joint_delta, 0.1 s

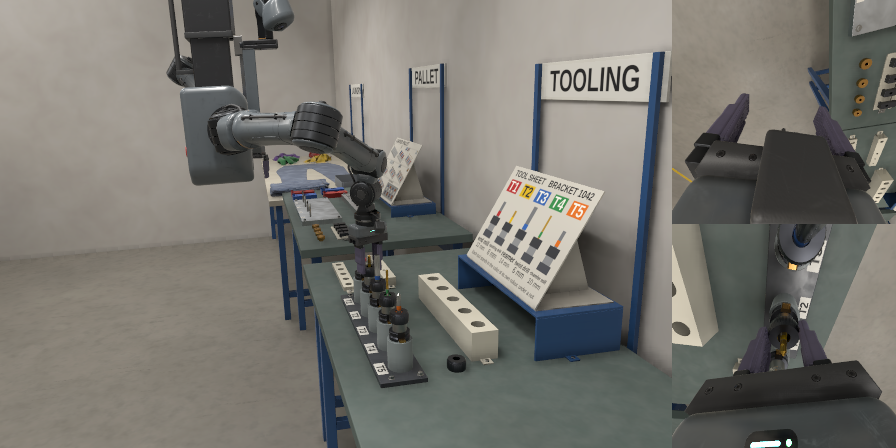R joints 100 62 -122 122 -68 -8 39, 372 -318 968, 0 0 -100, -95 -31 0, 41. L joints 45 143 -74 131 -56 16 154, 100 581 1108, 0 0 -100, 91 -41 0, 94. Torso joints 507. Base. Camera 69 -1670 1446, 15 96 -25, 98 -17 -5

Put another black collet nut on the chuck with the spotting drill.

R492501511499494498770490 L500501502500499502500500 T499
